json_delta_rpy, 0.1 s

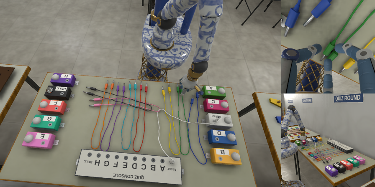R 357 155 45, -6 0 -100, 9 -100 0, 31, tips 0 -23 147, 21 12 147, -20 11 146. Base. Camera 858 -105 844, -49 -1 -87, -8 100 3

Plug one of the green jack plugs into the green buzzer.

{"arm": {"position": {"x": 0.1, "y": -0.1, "z": -0.4}, "rotation": {"roll": 0.0, "pitch": 0.1, "yaw": -0.2}, "grip": 0.22}}
